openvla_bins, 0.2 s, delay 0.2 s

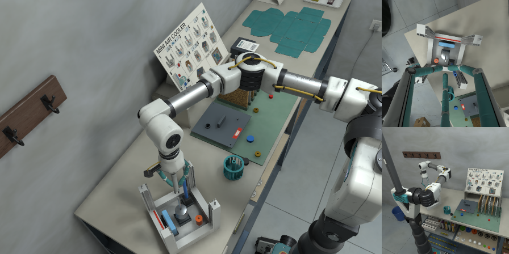R -48 198 1057, 7 62 78, -16 -76 63, 16, tips 0 -14 199, 12 7 199, -12 7 199. Base. Camera 1217, -7 -63 -78

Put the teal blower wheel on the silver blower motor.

156 115 154 128 128 128 63 128 128 128 128 128 128 128 128 128 128 128 128
